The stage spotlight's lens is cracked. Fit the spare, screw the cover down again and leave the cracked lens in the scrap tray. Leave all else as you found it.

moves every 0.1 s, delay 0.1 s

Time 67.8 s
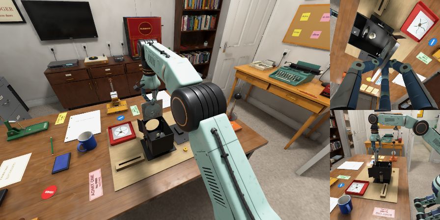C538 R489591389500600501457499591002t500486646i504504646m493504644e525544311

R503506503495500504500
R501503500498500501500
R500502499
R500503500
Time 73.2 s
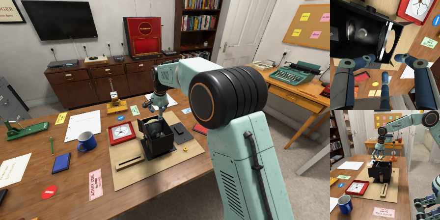C538 R499610391490596525487474596051t500466646i529517646m471517646e533530299

R530498505519534520500
R535501506514539524500
R537507508505542524500
R537513509496544524500
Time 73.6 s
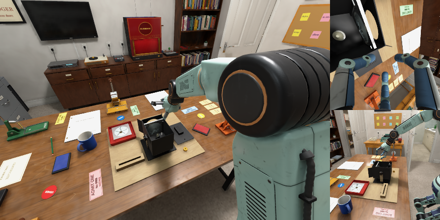C538 R512610394484582555548457577052t500466646i529517646m471517646e540520285

R532521509486543520500
R526525509477541516500
R519525508472537510500
R513525507470534506500
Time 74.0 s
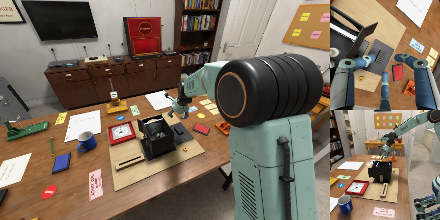C538 R526619397492591541593492536052t500466646i529517646m471517646e542523292

R510527506471531502500
R508531504474527499500
R507541502483517499500
R506547501493507499500
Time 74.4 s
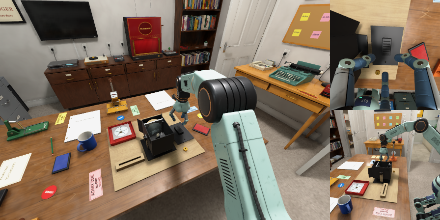C538 R530632398500600503600501494052t500466646i529517646m471517646e541540313

R504539500
R501528500
R500514500
R500505500
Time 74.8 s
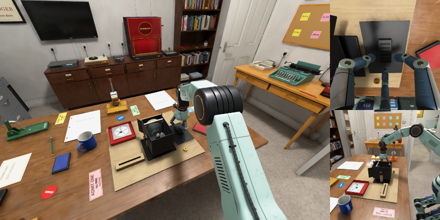C538 R532648399500600499600500491052t500466646i529517646m471517646e541549320

hold
hold
R501508499500499500500
R501516498500498500500
R501518499
